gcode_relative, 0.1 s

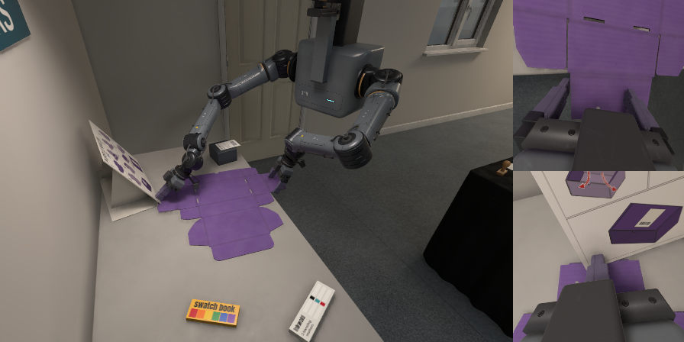R 734 -296 29, 69 -27 -67, -37 -93 0, 0. L 299 -39 17, 27 -32 -91, -55 -83 13, 94. Base. Camera 1089 632 760, -59 -59 -55, -71 70 2

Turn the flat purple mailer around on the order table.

T2 G91 G1 X-0.6 Y-0.9 Z-0.9
